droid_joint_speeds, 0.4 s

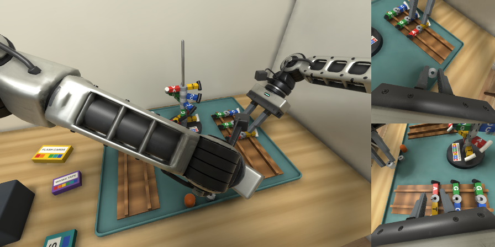R joints 94 57 -110 72 -41 79 -101, 467 -284 73, -17 62 -76, 96 27 0, 34. L joints 100 -6 -108 112 -129 54 79, 315 -187 82, 34 -53 -78, -84 -54 0, 22. Torso joints 329. Base. Head -12 42. Camera 122 -18 429, 73 -16 -66, -21 -98 0

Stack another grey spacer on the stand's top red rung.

[0.00, 0.00, 0.00, 0.00, 0.00, 0.00, 0.00, 0.69, -0.22, -0.09, -0.13, -0.06, -0.28, 0.09, 0.18, 1.00, 0.001, 0.000, 0.000, 0.000, 0.00, 0.00]
